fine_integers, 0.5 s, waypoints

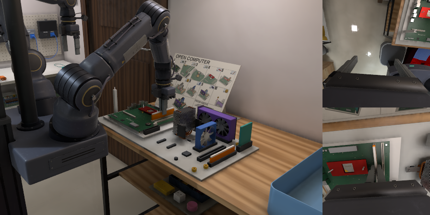R 530 -60 824, 0 0 -100, -2 -100 0, 6. L 314 348 1072, 0 0 -100, 0 -100 0, 110. Base. Camera -345 -1014 1315, 63 70 -34, 74 -67 0
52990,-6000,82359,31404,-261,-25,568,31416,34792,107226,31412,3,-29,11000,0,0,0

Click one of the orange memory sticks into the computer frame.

53014,-6029,82486,31394,-250,-143,0,31491,34794,107283,31418,0,-14,11000,-4,19,0
